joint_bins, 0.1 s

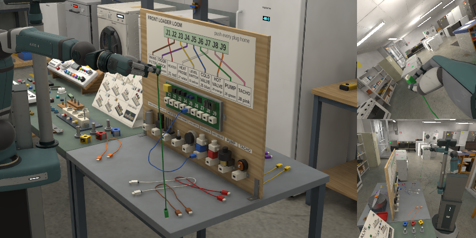R joints -42 4 91 5 81, 520 461 611, 18 96 -24, 98 -18 2, 5, tips 16 33 125, 18 60 126, 6 45 63. Torso joints 668. Base. Camera 1993 55 995, -90 29 -33, 31 95 -1

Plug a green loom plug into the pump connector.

129 130 126 128 128 0 128 128 128 128 128 128 128 128 128 128 116 128 127
